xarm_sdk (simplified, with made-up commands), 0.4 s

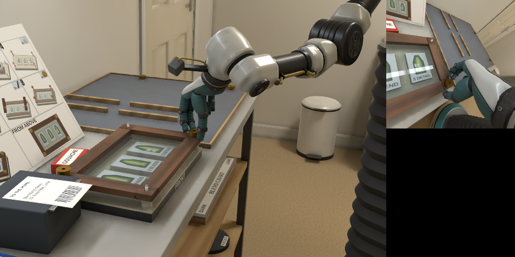R 565 -321 67, 0 0 -100, -30 -95 0, 39, tips 15 20 125, 24 75 126, 6 73 125, -10 41 61, -22 39 57. Base. Camera 1235 373 434, -65 -68 -35, -73 68 3
arm.set_servo_cartesian([564.7, -320.7, 67.3, -180.0, 0.1, -17.5])
arm.set_gripper_position(349)
arm.move_thumb(14.8, 19.9, 124.6)
arm.move_index(24.0, 75.4, 125.5)
arm.move_middle(6.1, 73.3, 125.1)
arm.move_ring(-10.3, 40.8, 61.3)
arm.move_little(-21.7, 39.4, 56.5)
base.move(0.0, 0.0, 0.0)

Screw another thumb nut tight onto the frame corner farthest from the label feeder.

arm.set_servo_cartesian([562.6, -324.9, 89.4, -179.9, 0.3, -15.7])
arm.set_gripper_position(340)
arm.move_thumb(14.7, 20.3, 124.7)
arm.move_index(23.5, 73.9, 125.6)
arm.move_middle(6.1, 74.0, 124.7)
arm.move_ring(-10.0, 39.2, 64.8)
arm.move_little(-20.9, 39.5, 59.5)
